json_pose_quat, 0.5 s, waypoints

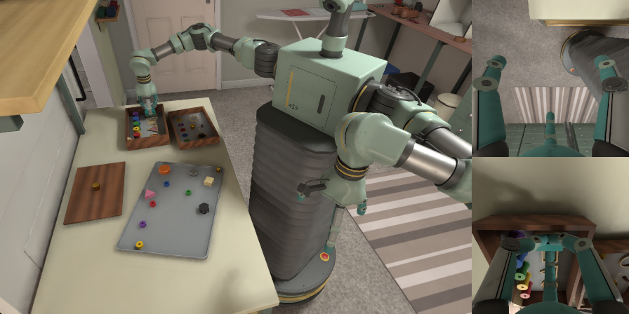R 294 -700 49, -1 -2 -100, -55 84 -1, 13, tips 0 -13 144, 8 0 143, -19 10 147. L 364 268 240, 0 0 -100, 0 -100 0, 142, tips 0 82 147, 71 -41 147, -71 -41 147. Base. Camera 802 389 764, -53 -53 -66, -72 69 3
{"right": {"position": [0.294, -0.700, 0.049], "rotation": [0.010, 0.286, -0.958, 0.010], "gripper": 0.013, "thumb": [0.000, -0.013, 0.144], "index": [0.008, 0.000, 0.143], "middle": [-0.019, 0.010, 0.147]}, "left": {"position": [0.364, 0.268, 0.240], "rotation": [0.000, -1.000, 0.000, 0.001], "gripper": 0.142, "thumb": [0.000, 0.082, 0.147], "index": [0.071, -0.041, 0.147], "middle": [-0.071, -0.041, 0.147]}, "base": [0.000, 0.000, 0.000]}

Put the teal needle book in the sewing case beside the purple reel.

{"right": {"position": [0.294, -0.698, 0.047], "rotation": [0.012, 0.288, -0.958, 0.013], "gripper": 0.000, "thumb": [0.000, -0.008, 0.142], "index": [-0.001, 0.004, 0.140], "middle": [-0.003, -0.003, 0.138]}, "left": {"position": [0.363, 0.269, 0.240], "rotation": [0.000, -1.000, 0.000, 0.000]}, "base": [0.000, 0.000, 0.001]}
